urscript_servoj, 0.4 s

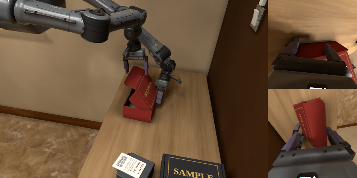R joints 80 -5 -93 74 -84 -18 81, 466 91 243, 14 0 -99, -99 4 -14, 94. L joints 67 5 -134 23 -29 47 -43, 600 145 44, -7 -41 -91, -3 -91 41, 90. Torso joints 593. Base. Camera 662 -857 797, -18 80 -57, 97 24 4
servoj([1.3897, -0.0899, -1.6173, 1.2948, -1.4681, -0.3069, 1.4206]) # right
rq_move(0) # right
servoj([1.1642, 0.0859, -2.3313, 0.3996, -0.5068, 0.8234, -0.7579]) # left
rq_move(12) # left
set_torso([0.593])
set_base([0.000, 0.000, 0.0000])

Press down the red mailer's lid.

servoj([1.3992, -0.1139, -1.7574, 1.2355, -1.3310, -0.2584, 1.3751]) # right
rq_move(54) # right
servoj([1.1848, 0.1382, -2.2692, 0.4970, -0.5403, 0.7455, -0.7752]) # left
